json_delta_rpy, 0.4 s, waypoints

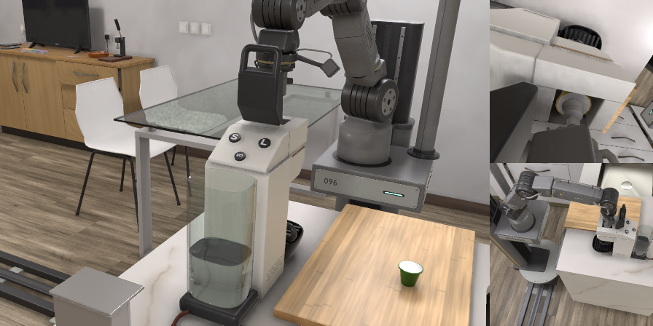R 600 -67 260, 0 0 -100, -88 -48 0, 40. Camera 1377 226 489, -86 -38 -34, -42 91 4

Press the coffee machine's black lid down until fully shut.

{"arm": {"position": {"x": 3.1, "y": 12.8, "z": 57.8}, "rotation": {"roll": -0.2, "pitch": -0.3, "yaw": 0.2}}}
